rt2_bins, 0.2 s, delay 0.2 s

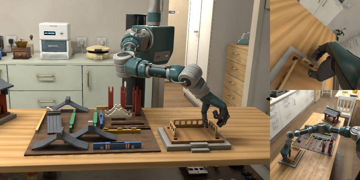R 654 -293 70, 1 3 -100, 61 79 3, 36, tips 14 21 125, 24 72 126, 7 72 125, -10 40 66, -21 40 58. Base. Camera 1224 -1281 480, -69 68 -25, 69 72 3

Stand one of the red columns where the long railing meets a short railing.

0 121 133 148 127 130 131 161 128 128 128 128 128 128 128 128 128 128 128 128 128 128 128 128 128 128
